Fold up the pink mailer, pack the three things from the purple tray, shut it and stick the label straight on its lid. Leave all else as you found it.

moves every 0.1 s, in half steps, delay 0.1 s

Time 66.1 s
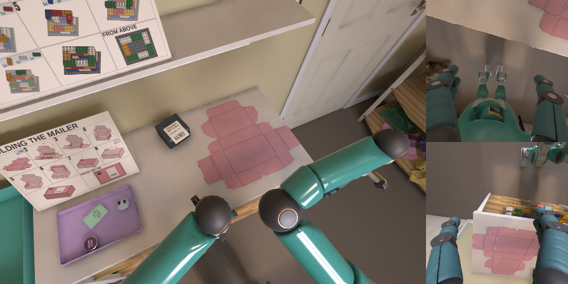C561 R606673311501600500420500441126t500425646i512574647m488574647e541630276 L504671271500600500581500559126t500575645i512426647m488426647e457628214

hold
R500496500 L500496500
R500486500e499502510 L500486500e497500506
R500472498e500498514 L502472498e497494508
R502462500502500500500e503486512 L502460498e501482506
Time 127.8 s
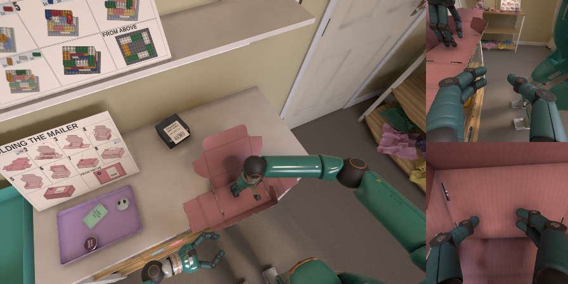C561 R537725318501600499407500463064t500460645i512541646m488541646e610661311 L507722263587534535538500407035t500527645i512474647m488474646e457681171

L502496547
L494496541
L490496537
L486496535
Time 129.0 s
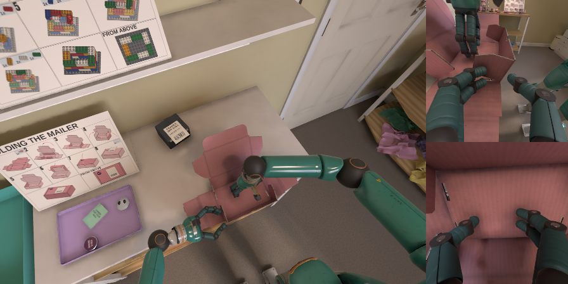C561 R537725318501600499407500463064t500460645i512541646m488541646e610661311 L510720285587534535537500407036t500527645i512474646m488474646e459685192

L523502497
L531502505t500496500i500503500m500503500e502502505
L536502512t500495500i500505500m500504500e503504512
L535502514t500495500e505506513
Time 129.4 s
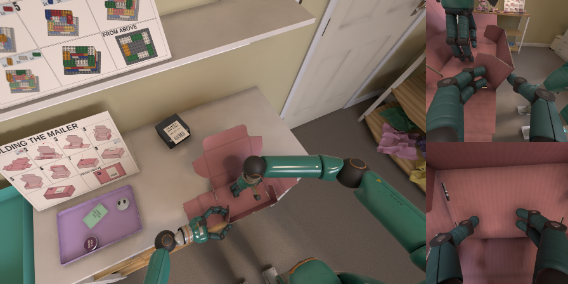C561 R537725318501600499407500463064t500460645i512540646m488541646e610661311 L516720285587534535538500407033t500525645i512473646m488476646e460686191

L525504512t500495500i500499500m500499500
L517502512t500495500
L510504511t500499500i500501500m500500501
L508504510t500495498i500506499m500506499
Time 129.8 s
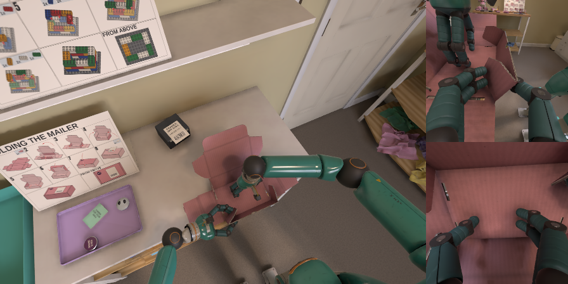C561 R537725318501600499407500463064t500460645i512540646m488541646e610661312 L521720287587534535537500407028t500520646i512474647m488476646e461687194

L507504508t500490496i500511497m500511497
Lt500487494i500512496m500512496
Lt500489496i500508498
Lt500490497i500506499m500508499
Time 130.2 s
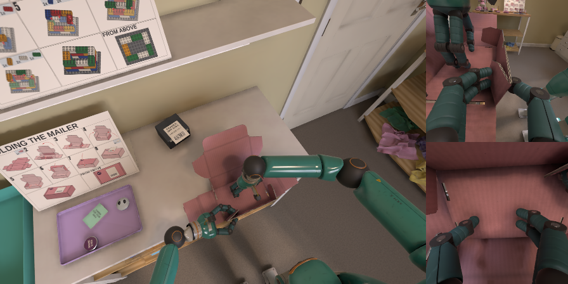C561 R537725318501600499407500463064t500460645i512541646m488541646e610661311 L523721288587534535537500407010t500513642i512486643m488485644e462688195

Li500504500
Lt500493498i500504500m500505499
Lt500492497i500505499m500506498
L497502503t500494498i500504499m500505499
L493502501t500498499i500501499m500501499
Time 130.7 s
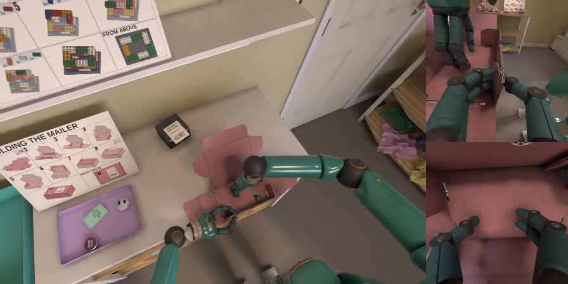C561 R537725318501600499407500463064t500460645i512541646m488541646e610661311 L522721288587534535537500407004t500510643i512489644m488488644e462688195

L489502499t500501500i500498500m500499500
L487502499t500502500i500497500m500497500
L483502499t500501499
L463500494
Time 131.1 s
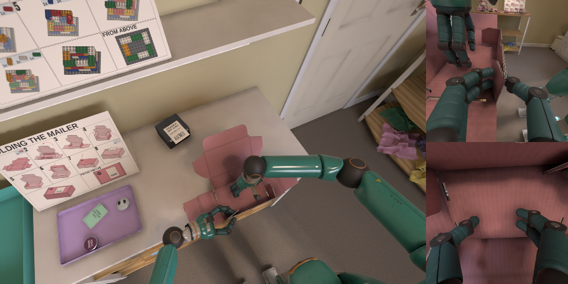C561 R537725318501600499407500463064t500460645i512541646m488541646e610661312 L520721288587534535538500407011t500514644i512486644m488485645e461687194

L436496491t500501499i500497500m500497500
L413492498t500514500i500484501m500487501
L398488511499500502500t500526500i500475502m500478502
L411488525494500513500t500524501m500479501
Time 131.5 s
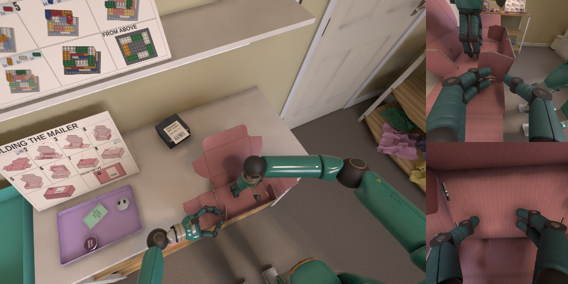C561 R537725318501600499407500463064t500460645i512541646m488541646e610661312 L503719287587535535538500407036t500528644i512473645m488475646e458684194

L435488536488500525500t500514501i500487501m500486501
L462490544482500540500t500504501m500493500
L482492544479500545500e473434554
L493494530488500532500
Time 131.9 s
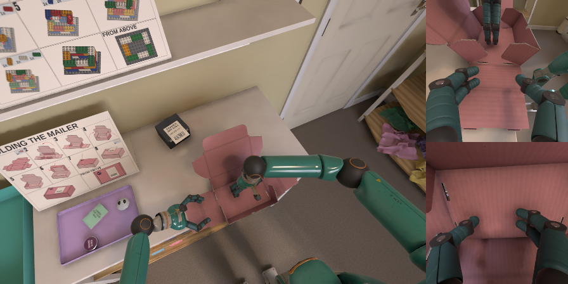C561 R537725318501600499407500463064t500460645i512541646m488541646e610661311 L492717295574560529538499407063t500541645i512461646m488461646e452672204

L497500512
hold
hold
Li500499500m500499500
Lt500510501i500489501m500490501
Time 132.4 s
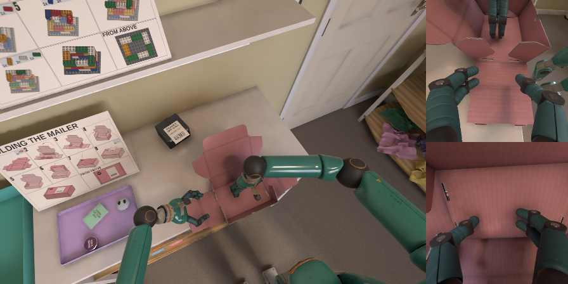C561 R537725318501600499407500463064t500460645i512541646m488541646e610661311 L492717296571565529538500407063t500541645i512461646m488460646e452670206

Lt500531498i500472499m500472499
Lt500548489i500453491m500453491
Lt500549480i500453484m500453484
Lt500532483i500467485m500468485
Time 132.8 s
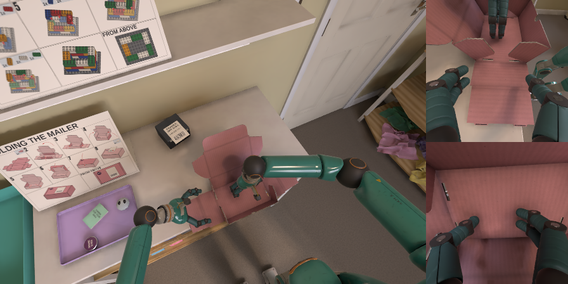C561 R537725318501600499407500463064t500460645i512541646m488541646e610661311 L492717296571565529538500407126t500578641i512425644m488425644e452670206

Lt500516489i500480488m500480488
hold
Lt500505495
Lm500499499
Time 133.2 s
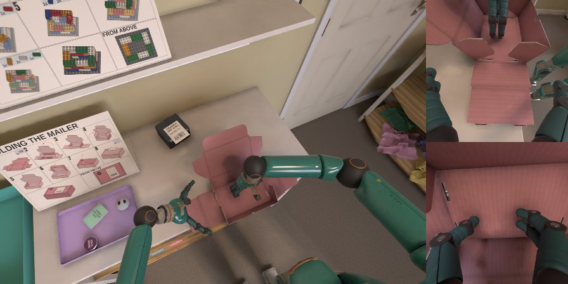C561 R537725318501600499407500463064t500460645i512541646m488541646e610661311 L492717296571565529538500407126t500601628i512399630m488399630e452670206

L515512516499506497500
L544530538501518494500
L558536546503520495500
L552528535501512498500
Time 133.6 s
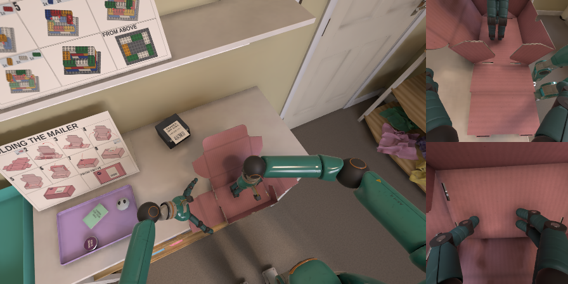C561 R537725318501600500407500463064t500460645i512540646m488541646e610661311 L496720300574563524532499405126t500602626i512397629m488398629e455673212

L540518514
L532510493
L526504486503496495500
L519502491505490485500
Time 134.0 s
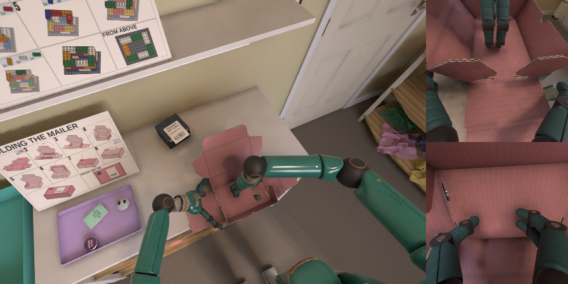C561 R537725318501600499407500463064t500460645i512541646m488541646e610661311 L506724303576562520527499404126t500602626i512397629m488398629e460676218

L515500500508486477500
L515500505510484474500
L511496505508488477500t500498501i500502502m500501501
L504492502t500493505i500506505m500505504
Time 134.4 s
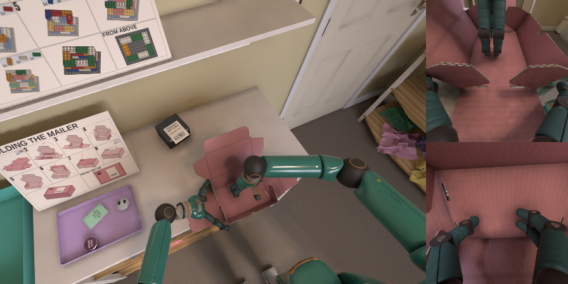C561 R537725318501600499407500463064t500460645i512541646m488541646e610661311 L511724302582549531536500407126t500602626i512397628m488398629e461682211

L499488502501498498500
L499488502t500497502i500504503m500503502e491490496
L500488500t500499501i500503502m500502501e492490498
L500486500t500499501i500502501e494492499
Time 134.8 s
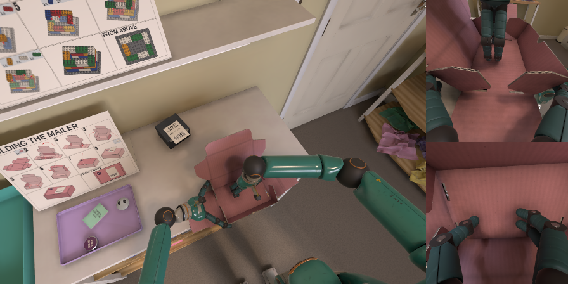C561 R537725318501600499407500463064t500460645i512541646m488541646e610661312 L511721302583544534539500408126t500597630i512401631m488402632e461683209

L500490500m500501501e496494498
Lt500497502i500502501m500502501e498498499
Lt500496503i500503502m500503502
L499500502t500496503m500503502
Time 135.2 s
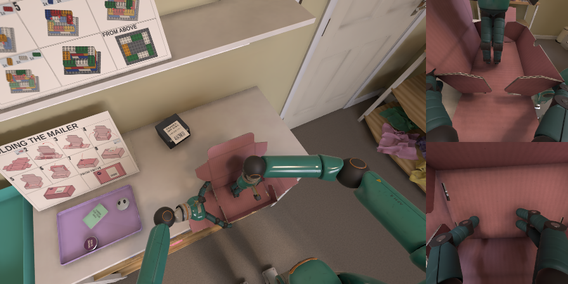C561 R537725318501600499407500463064t500460645i512540646m488541646e610661311 L511719302583544534538500408126t500596630i512403632m488404633e460682209

Lt500496503i500504502m500503502
Lt500495503i500505502m500504502
Lt500495504i500505503m500504503
Lt500494505i500504503m500505503
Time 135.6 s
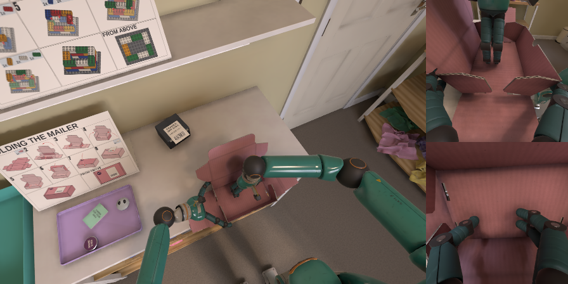C561 R537725318501600499407500463064t500460645i512541646m488541646e610661311 L511719302583544534538500408126t500593633i512406634m488408635e460682209

Lt500491506i500507504m500507503
Lt500490506i500509505m500509504
Lt500491505i500510505m500508503
Lt500494503m500504502
